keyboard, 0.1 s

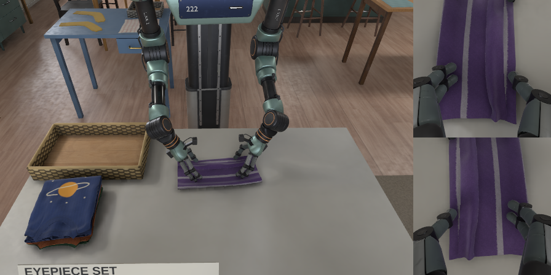R -41 851 789, 53 85 -3, 9 -8 -99, 88, tips 0 -54 146, 12 52 147, -12 52 147. L 128 851 805, -52 85 -12, -9 9 99, 89, tips 0 54 146, 12 -52 147, -12 -52 147. Base. Camera 872, 0 66 75, 100 0 0

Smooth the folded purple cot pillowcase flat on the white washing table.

R> z5 L> z3
